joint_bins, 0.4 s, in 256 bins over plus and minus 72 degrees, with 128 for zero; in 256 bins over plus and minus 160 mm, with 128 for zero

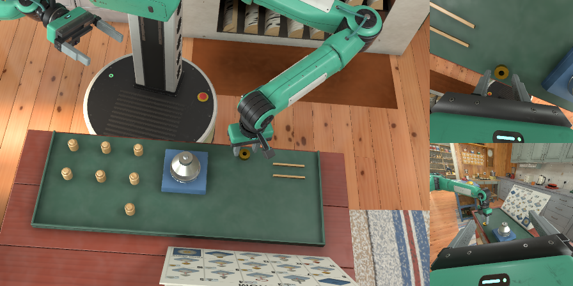R joints 78 45 -75 144 26 -32 -132, 408 39 317, 35 93 -7, 91 -32 25, 110. L joints 55 82 -63 121 -98 86 65, 439 429 47, 0 0 -100, 44 -90 0, 43. Torso joints 564. Base. Camera 1094 403 1233, -48 -5 -88, -22 97 7

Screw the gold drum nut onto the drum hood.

128 128 128 128 128 128 128 255 126 127 127 127 126 125 128 100 128 128 128 128
